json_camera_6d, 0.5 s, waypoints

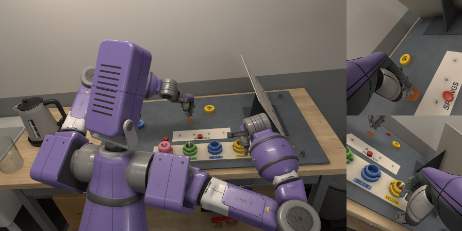R 277 123 1010, 12 79 60, 9 -61 79, 32, tips 15 23 124, 24 70 125, 6 70 125, -10 40 66. L 73 -7 1234, 12 79 60, -56 56 -62, 0, tips 16 -40 124, 24 -53 125, 6 -55 125, -10 -41 60. Base. Camera 855, -12 -79 -59
{"right": {"position": [0.277, 0.123, 1.010], "rotation": [-0.988, 0.041, 0.149, 0.093, -0.611, 0.786], "gripper": 0.032, "thumb": [0.015, 0.023, 0.124], "index": [0.024, 0.070, 0.125], "middle": [0.006, 0.070, 0.125], "ring": [-0.010, 0.040, 0.066]}, "left": {"position": [0.073, -0.007, 1.234], "rotation": [0.822, 0.257, -0.508, -0.555, 0.556, -0.618], "gripper": 0.000, "thumb": [0.016, -0.040, 0.124], "index": [0.024, -0.053, 0.125], "middle": [0.006, -0.055, 0.125], "ring": [-0.010, -0.041, 0.060]}, "base": [0.000, 0.000, 0.000]}

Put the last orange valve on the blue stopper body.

{"right": {"position": [0.294, 0.133, 0.989], "rotation": [-0.992, 0.097, 0.085, 0.009, -0.604, 0.797], "gripper": 0.032, "thumb": [0.015, 0.023, 0.124], "index": [0.024, 0.070, 0.125], "middle": [0.006, 0.070, 0.125], "ring": [-0.010, 0.040, 0.066]}, "left": {"position": [0.150, 0.056, 1.132], "rotation": [0.792, 0.279, -0.542, -0.596, 0.541, -0.593], "gripper": 0.000, "thumb": [0.016, -0.044, 0.123], "index": [0.024, -0.051, 0.126], "middle": [0.006, -0.053, 0.125], "ring": [-0.010, -0.041, 0.060]}, "base": [0.000, 0.000, 0.000]}
